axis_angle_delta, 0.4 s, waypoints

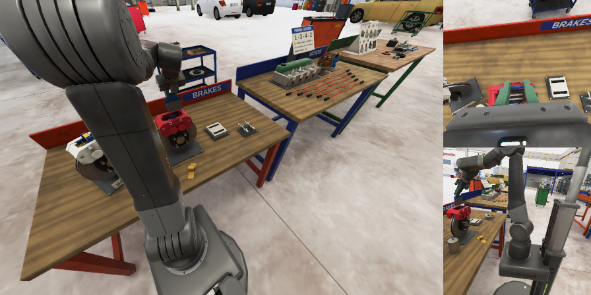R 586 -241 373, 58 -3 -81, -5 -100 0, 27. Base. Head -36 47. Camera -104 -47 713, 56 -40 -73, -58 -81 0

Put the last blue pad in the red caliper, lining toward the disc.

position: 0.1 3.1 -0.1; rotation: 0.82 -0.15 0.55 0.2; gripper: 0.0
base: 0.0 0.0 0.0
head: 0.1 0.0
